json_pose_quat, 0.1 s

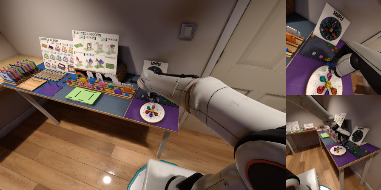R 518 229 67, 0 0 -100, 96 -27 0, 6, tips 21 47 177, 22 86 178, 9 63 96, -14 58 85, -31 57 78. Camera 19 177 611, 68 17 -71, 25 -97 0
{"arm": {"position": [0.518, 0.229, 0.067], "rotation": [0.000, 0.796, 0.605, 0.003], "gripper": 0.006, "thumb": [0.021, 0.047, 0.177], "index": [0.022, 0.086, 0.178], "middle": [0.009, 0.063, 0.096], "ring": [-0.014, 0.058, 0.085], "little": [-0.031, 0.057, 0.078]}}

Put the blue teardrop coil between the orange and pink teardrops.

{"arm": {"position": [0.506, 0.219, 0.067], "rotation": [-0.001, 0.745, 0.667, 0.003], "gripper": 0.000, "thumb": [0.022, 0.053, 0.175], "index": [0.023, 0.081, 0.177], "ring": [-0.015, 0.058, 0.085], "little": [-0.030, 0.057, 0.077]}}
